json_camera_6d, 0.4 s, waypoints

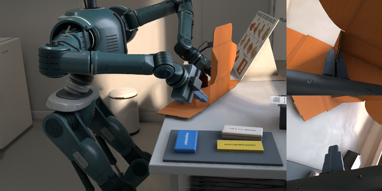R 189 8 1186, 64 45 62, 32 -89 32, 0. L 316 -57 1539, 73 68 -4, -32 28 -91, 2. Base. Camera 1296, -5 -95 -30
{"right": {"position": [0.189, 0.008, 1.186], "rotation": [-0.700, 0.003, 0.714, 0.319, -0.893, 0.317], "gripper": 0.000}, "left": {"position": [0.316, -0.057, 1.539], "rotation": [0.607, -0.672, -0.423, -0.318, 0.282, -0.905], "gripper": 0.002}, "base": [0.000, 0.000, 0.000]}

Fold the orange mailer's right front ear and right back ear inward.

{"right": {"position": [0.186, 0.057, 1.181], "rotation": [-0.709, 0.026, 0.704, 0.293, -0.898, 0.329], "gripper": 0.000}, "left": {"position": [0.318, -0.047, 1.544], "rotation": [0.636, -0.691, -0.343, -0.337, 0.151, -0.929], "gripper": 0.000}, "base": [0.000, 0.000, 0.000]}
